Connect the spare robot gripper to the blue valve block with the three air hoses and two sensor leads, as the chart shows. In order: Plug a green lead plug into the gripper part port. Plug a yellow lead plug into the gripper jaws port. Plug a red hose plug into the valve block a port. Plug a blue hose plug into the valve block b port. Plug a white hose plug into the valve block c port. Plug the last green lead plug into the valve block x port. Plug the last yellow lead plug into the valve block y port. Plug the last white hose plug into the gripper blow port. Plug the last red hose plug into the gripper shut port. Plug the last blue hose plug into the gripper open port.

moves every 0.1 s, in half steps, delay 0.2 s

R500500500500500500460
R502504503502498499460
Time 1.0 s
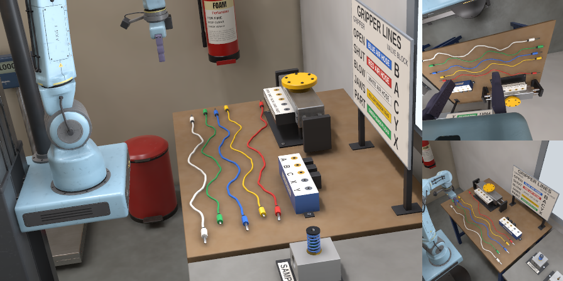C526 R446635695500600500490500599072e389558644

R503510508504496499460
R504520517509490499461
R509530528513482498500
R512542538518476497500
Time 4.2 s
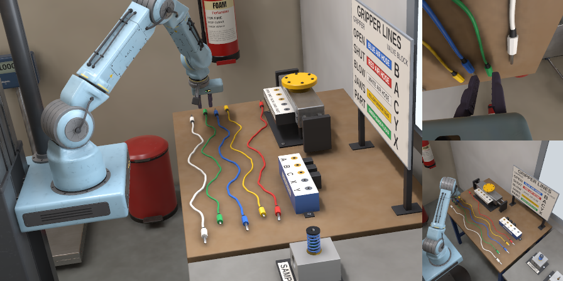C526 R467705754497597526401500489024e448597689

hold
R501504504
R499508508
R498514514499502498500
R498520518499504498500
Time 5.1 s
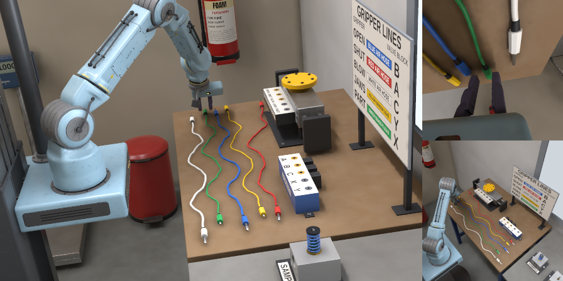C526 R466710759498597526400500491024e448602694

R500512503
hold
R500502500
hold
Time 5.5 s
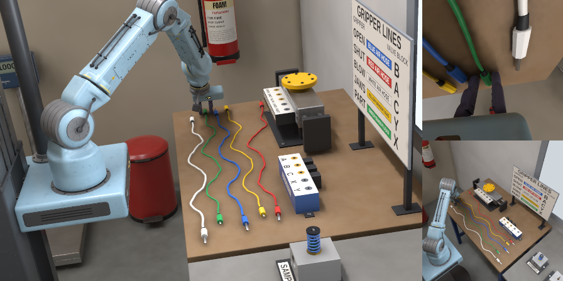C526 R466713760498597526400500491025e448604696

R500502500500500500476
hold
hold
hold
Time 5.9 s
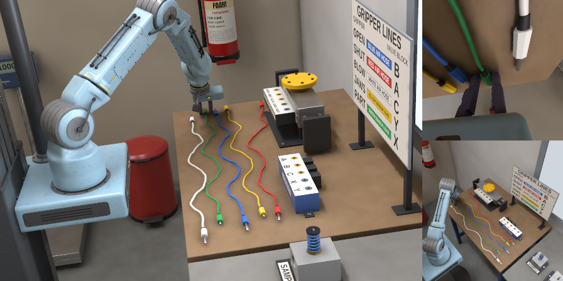C526 R467713760498597526400501491015e448604696

hold
hold
hold
hold
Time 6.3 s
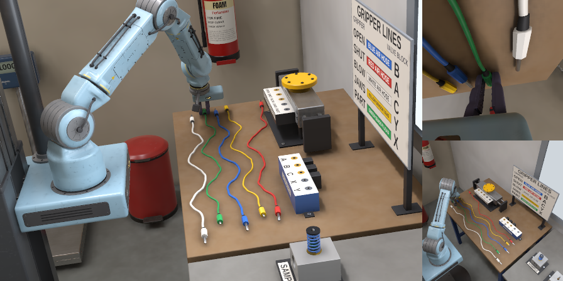C526 R466713760498597526400501491013e448604696

R498496501499498498500
R498490501500492497500
R502476499501484492500
R505466497502478489500
R507462495504472485500
R515464490505468482500
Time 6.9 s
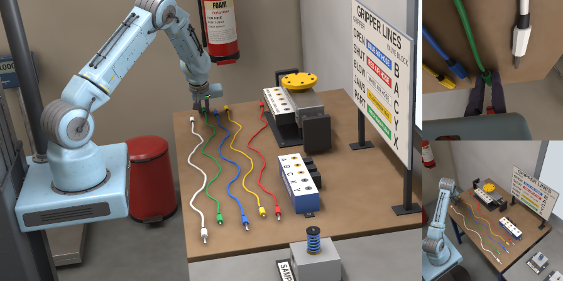C526 R466710760500597526401504485013e447602695

R524470478505468479500
R529476472505470479500
R534480469506470477500
R536482468506472477500
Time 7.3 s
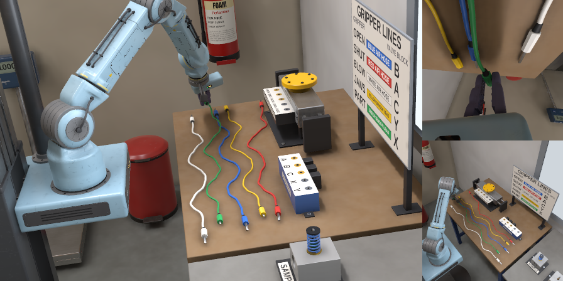C526 R469703758506595530408517464013e446597690

R538482466504474475500
R538482466505474472500
R536482468505476472500
R538482466504476471500
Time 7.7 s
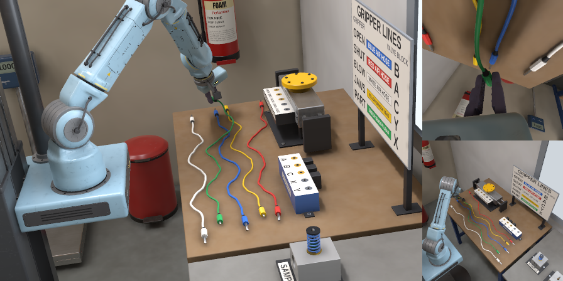C526 R478698750518591537426537444013e445591682

R538484466503478469500
R536484468502482467500
R538482466500484466500
R538480466498484465500
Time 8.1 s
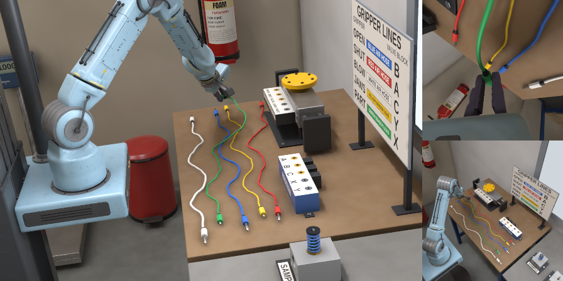C526 R486695743529586543444551435013e442587682

R539480465495486465500
R541480464494490463500
R540480463491494462500
R541480464488496462500
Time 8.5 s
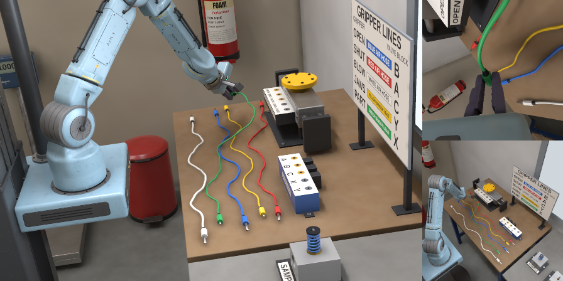C526 R495690735547575547470563428013e429585692

R538482464486498463500
R540482463483498465500
R539482461480500465500
R538480464479502466500
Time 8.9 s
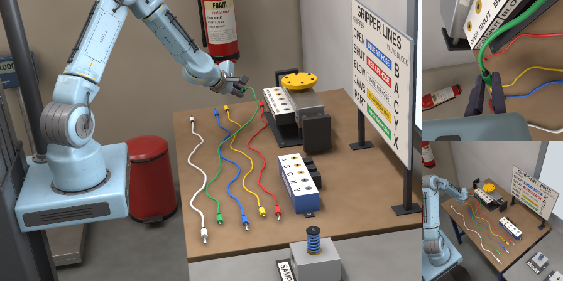C526 R503686728562565543488563423013e423588700

R538480464477502467500
R539480461477504470500
R536482460475504471500
R535484463473504472500
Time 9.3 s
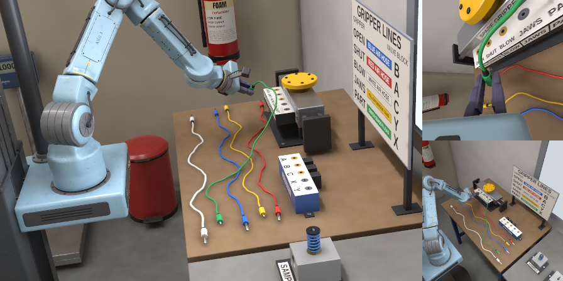C526 R511682720577553534502552414013e418595710

R534490462472504473500
R535496459472504473500
R532502458470502475500e506572540
R531506457470502477500e511576536
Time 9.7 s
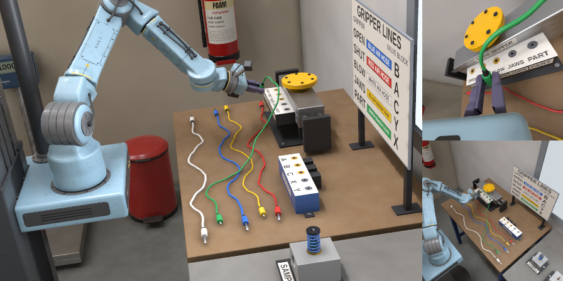C526 R519679711588542522508532406013e415606720

R529506461472502481500e510574532
R523506470476502483500
R516506477484502487500
R510504486490502492500
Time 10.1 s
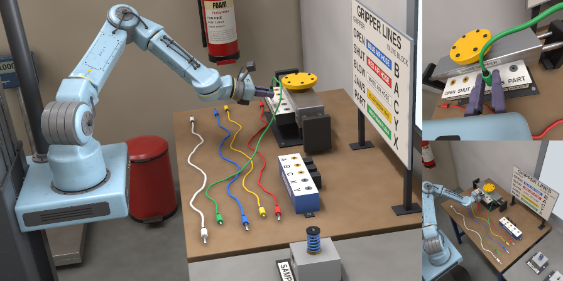C526 R526679702595530513511510401013e417621728

hold
hold
hold
hold
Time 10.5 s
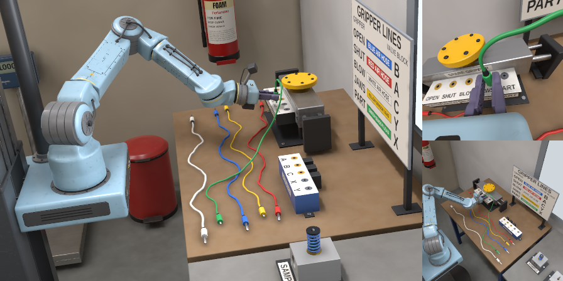C526 R529680699597524509509500400013e418630730

hold
R504502492
R510502483
R519504475
R525506473
R525510480
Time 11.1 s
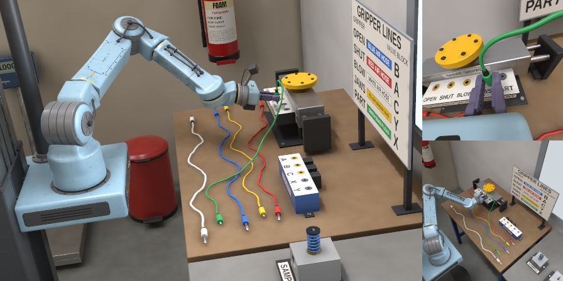C526 R530680696597524509509500400013e421630729

R521510488
R513512494
R504516499
R500520500
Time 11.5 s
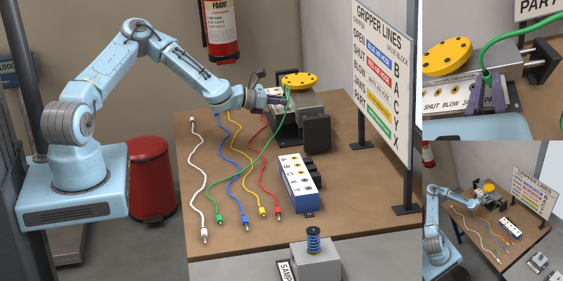C526 R535683693597524509509500400013e427632727

R499524498498500501500
R499524498
R499522498
R499512498
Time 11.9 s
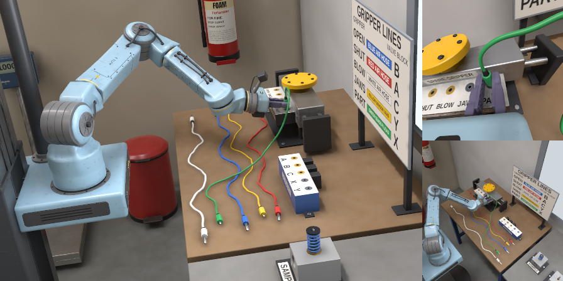C526 R535685693597523510510500400013e427636728

R499506498
R499502498
R499500498
R499498498
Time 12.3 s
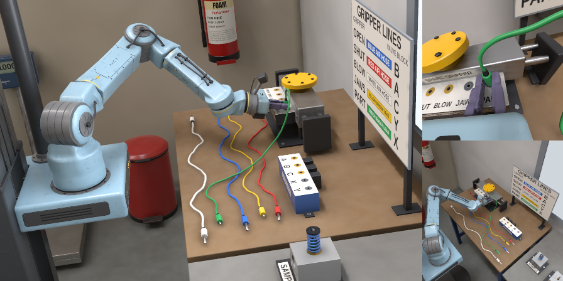C526 R536686693597524510510500400013e427635728

hold
hold
R499498498500500500511
hold
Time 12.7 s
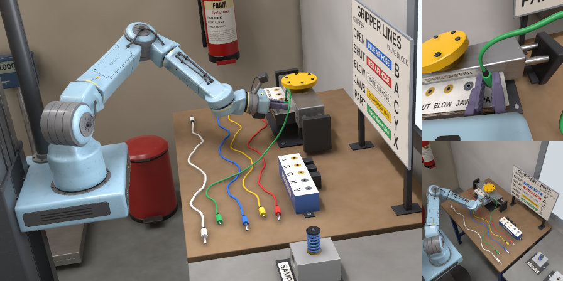C526 R536686693596525510510500400013e427635728

hold
R500500500
R496500498
R491498497
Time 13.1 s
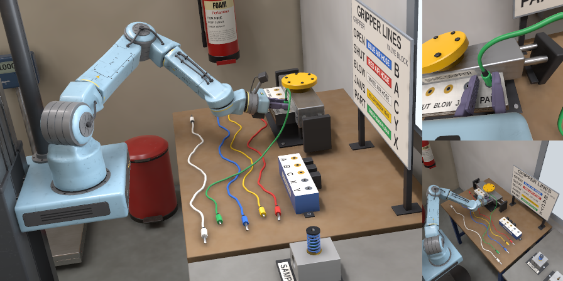C526 R535686693596525510510500400024e427634728

R481494497
R465492495501502502500
R454488500505506507500
R450482508510510510500
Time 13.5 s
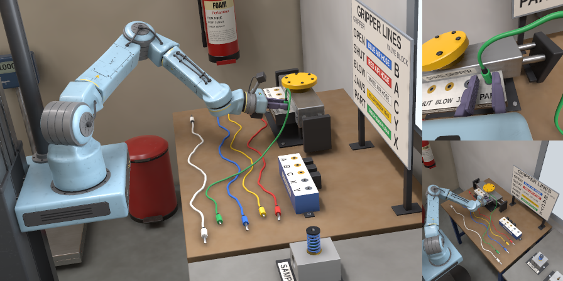C526 R533685692596525510510500400024e426634728

R455478516513514515500
R465480527517518520500
R470486533519520523500
R472494537519522523500
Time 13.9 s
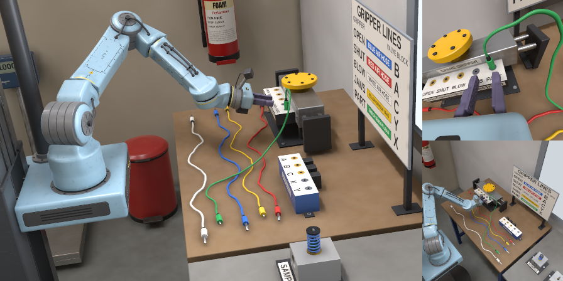C526 R523682693595531505503507400024e417623728

R474502540519522523500
R476510543519522523500
R478516545520522525500
R478518545520520525500
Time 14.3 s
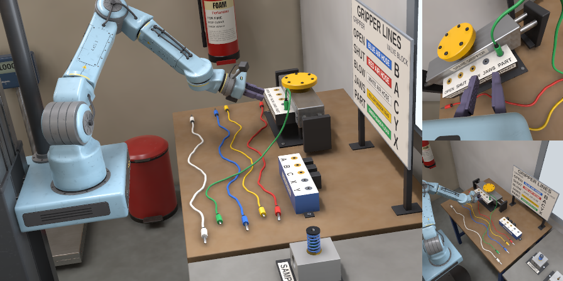C526 R517680701588547496485520403024e409609724

R478516545520522525500
R476516546519522523500
R476518546519520523500
R476518543520520525500
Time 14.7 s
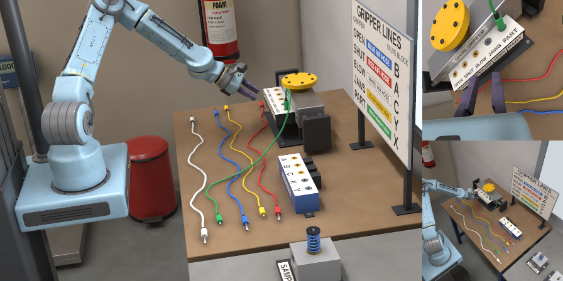C526 R511684712575566490462530412024e408601719

R475516544520522525500
R476516546519522523500e515494490
R475518549522522524500e516498491
R476516546522520524500
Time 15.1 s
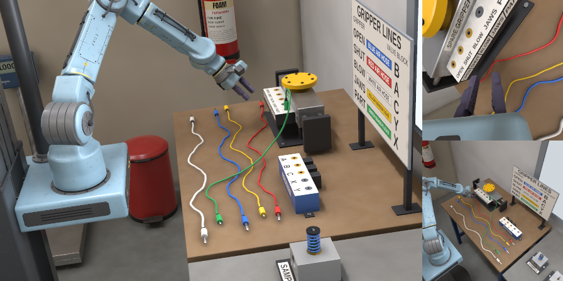C526 R505687722560580490443533424024e412598715

R474516547520520525500
R474516547519522523500
R475516549520522525500
R476514546520520525500
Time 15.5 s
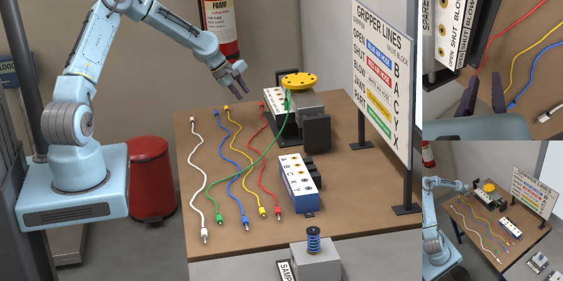C526 R500690731545589494429532437024e415598714

R478516545519520523500
R476522546519522523500
R476524543520522522500
R477526540520520522500
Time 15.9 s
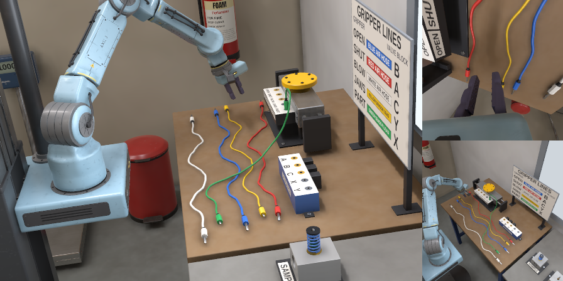C526 R495694742527596501415525455024e420599713

R477528540520520525500e527520501
R477530540520520525500
R480530538518520522500
R484524533517518520500
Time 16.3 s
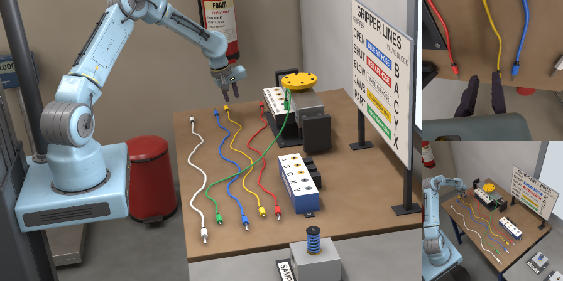C526 R489700752509599514404512474024e428604713

R487518526513514515500
R491512516508510509500
R494506509505504504500
hold
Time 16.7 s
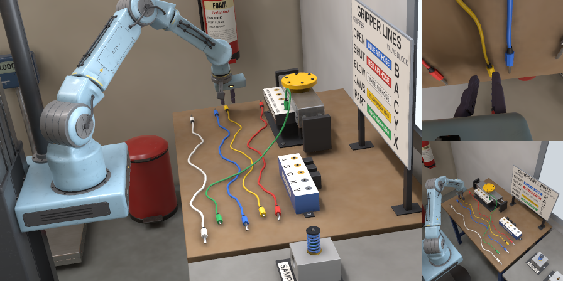C526 R485705759498597524401501487024e432607712

hold
R500500500
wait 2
R500504503
R499508506
R498516511
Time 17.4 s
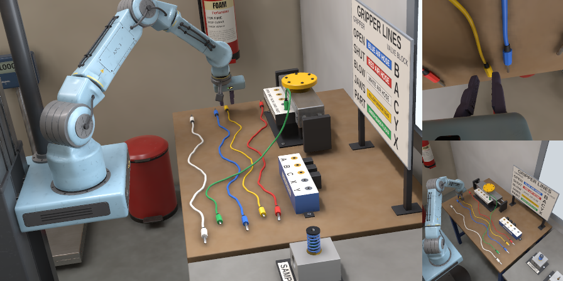C526 R485706760497597526401500488024e432608712

R498522514501498502500
R498526511
R500522507
R501514504
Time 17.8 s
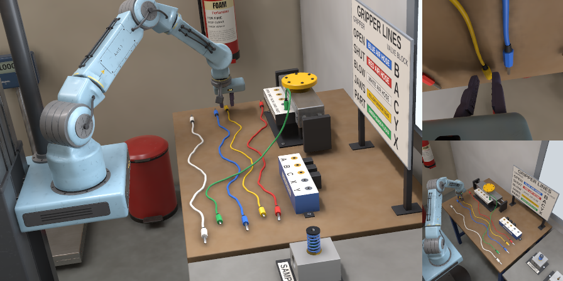C526 R485710762496597526401500487024e434611714

R501508502
hold
hold
R500500500500500500476
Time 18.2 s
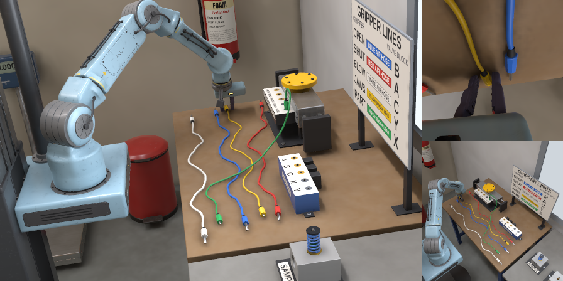C526 R485712763496597526401500487024e434613714

hold
hold
hold
hold
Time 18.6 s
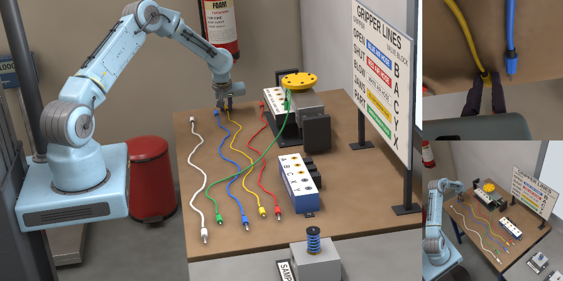C526 R485713763496596526401500487014e434613714

hold
hold
hold
R500494500498498497500
R500488500495494493500
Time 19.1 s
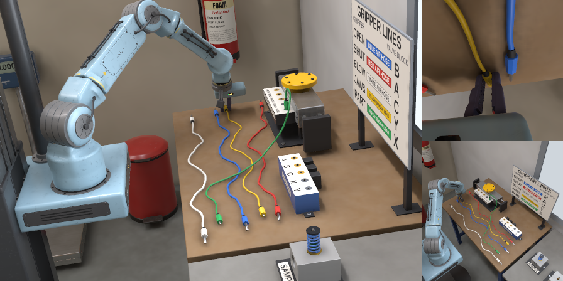C526 R485713763496597526401500487013e434613714

R502478499495488489500
R503470498492484486500
R507464493491480480500
R511464488487478475500
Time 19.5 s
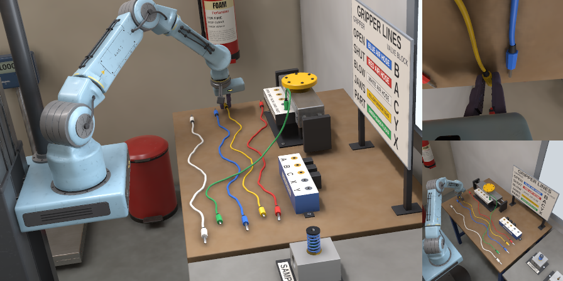C526 R485709763501597523402505481013e432611715

R517468479487478475500
R522474472487476475500e471482503
R528476466486476473500
R526478465486478473500
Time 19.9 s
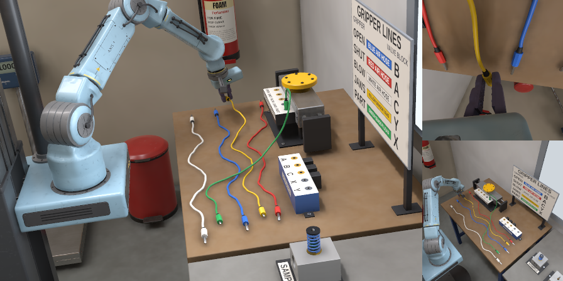C526 R488702759515598516409520463013e425606715

R529478461486480473500
R530480462486480473500
R528480463486480473500
R530478462485480471500
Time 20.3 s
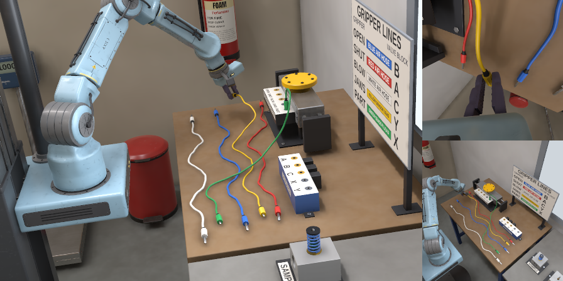C526 R494697751533594510422533447013e420602715

R530478462485480471500
R528480463483482473500
R530478462483482473500
R530476462483482473500
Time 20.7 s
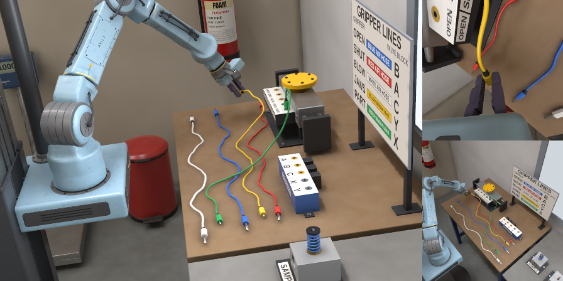C526 R501692742551586507440541432013e417599714

R530478462482484471500
R528478463481484472500
R526476465481484472500
R528476463481484472500
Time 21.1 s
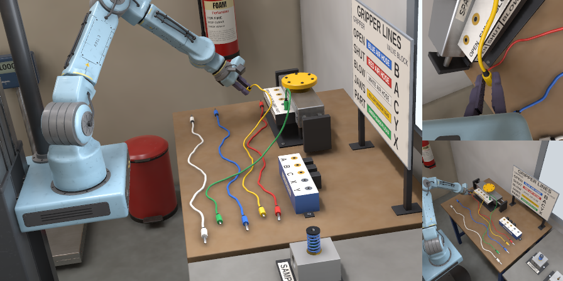C526 R508687733569572504461542418013e411600717

R528478463479484473500
R528478463477486474500
R527480462477486474500
R526482465477484474500e496536522
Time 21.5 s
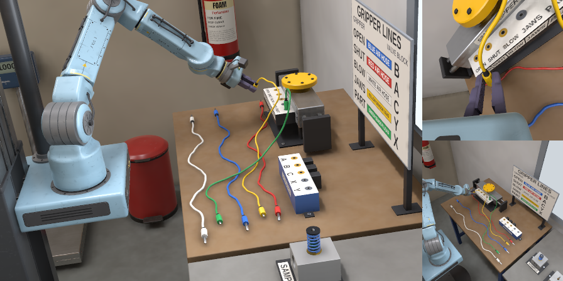C526 R514682726580559503477536409013e408603721

R530488462477484474500e504544524
R530496462477486474500e507554527
R528502463476486476500
R528504463476486476500
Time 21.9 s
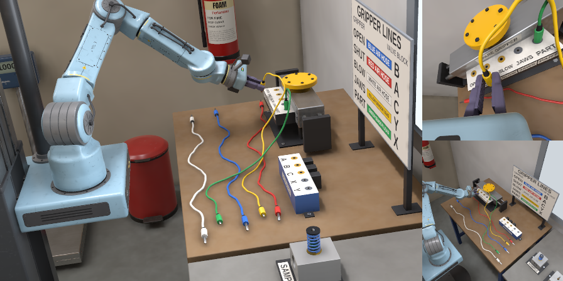C526 R520679718590544504493523403013e407611726

R525506466478486479500
R519506472481488484500
R513504481488492489500
R509502489493496493500
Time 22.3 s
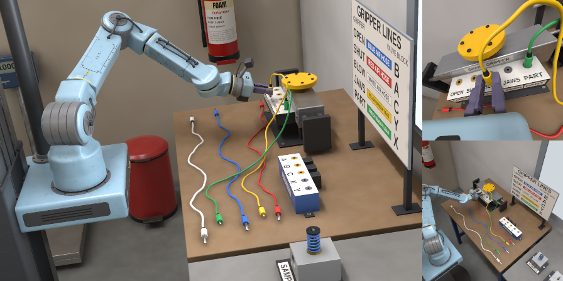C526 R526680711595529507506506400013e410625731

R505502494497498495500
hold
R500500500
hold
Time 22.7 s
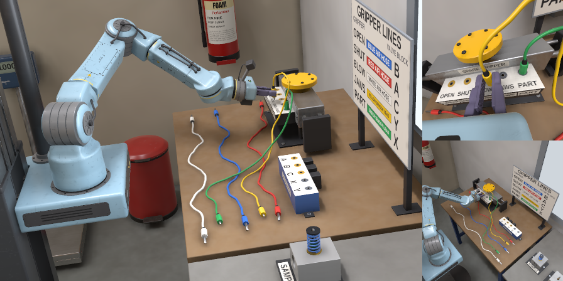C526 R528681709597524509509500400013e412631733

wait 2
R505500494
R510500486
R520502479
R526504477
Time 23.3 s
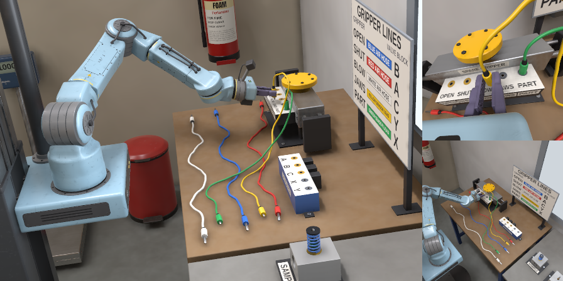C526 R528681708597524509509500400013e413631732

R526508482
R520508491
R511512495
R503516498
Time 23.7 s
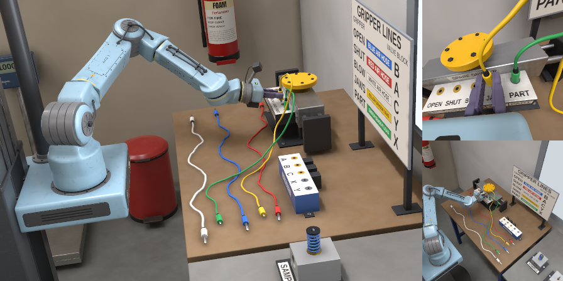C526 R533682704597524509509500400013e419632731

R500520500
R500524500
R500524500
R500524500
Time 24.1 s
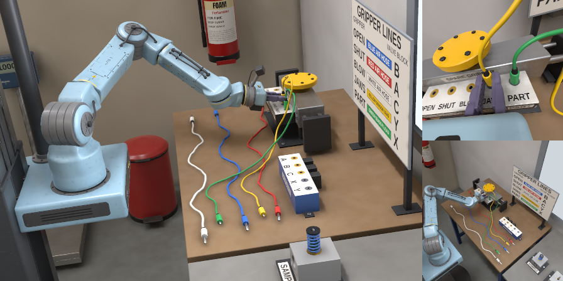C526 R534684703597524509509501400013e421635731

R500512500
R500508500
R500504500
R500500500
